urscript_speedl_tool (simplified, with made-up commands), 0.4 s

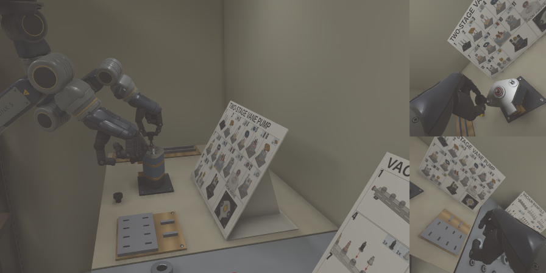R -184 256 679, 0 100 0, 97 0 23, 16, tips 17 25 106, 17 69 108, 6 43 74, -10 40 66, -21 39 59. L -187 285 1075, -4 98 17, -98 0 -22, 12, tips 15 -28 124, 15 -65 125, 7 -45 63, -10 -42 56, -22 -42 51. Base. Camera 1308, -1 27 96, 100 2 0

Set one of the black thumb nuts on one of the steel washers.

right: speedl(in_tool([0.000, 0.000, 0.000, 0.00, 0.00, 0.00]), a=5)
right: rq_move(213)
right: set_thumb([0.000, 0.000, 0.000])
right: set_index([0.000, 0.000, 0.000])
right: set_middle([0.000, 0.000, 0.000])
right: set_ring([0.000, 0.000, 0.000])
right: set_little([0.000, 0.000, 0.000])
left: speedl(in_tool([-0.004, 0.001, 0.002, 0.00, 0.00, 0.00]), a=5)
left: rq_move(255)
left: set_thumb([0.000, 0.000, 0.000])
left: set_index([0.000, 0.000, 0.000])
left: set_middle([0.000, 0.000, 0.000])
left: set_ring([0.000, 0.000, 0.000])
left: set_little([0.000, 0.000, 0.000])
set_base([0.000, 0.000, 0.000])
